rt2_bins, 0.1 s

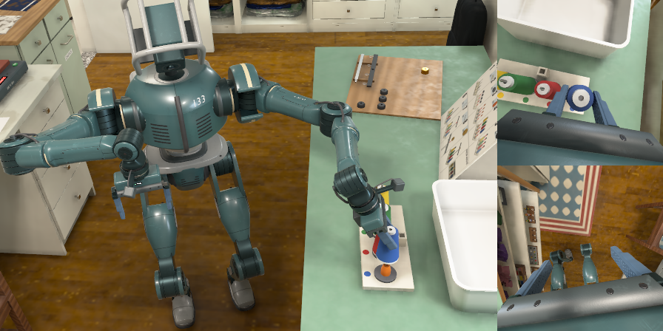R 392 -140 209, 0 0 -100, 0 -100 0, 110. L 626 436 162, 17 48 -86, 94 -34 -1, 44. Base. Camera 1462 -51 1168, -76 14 -63, 23 97 -7

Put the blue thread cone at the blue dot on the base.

0 128 128 128 128 128 128 0 128 128 118 128 128 128 164 128 128 128
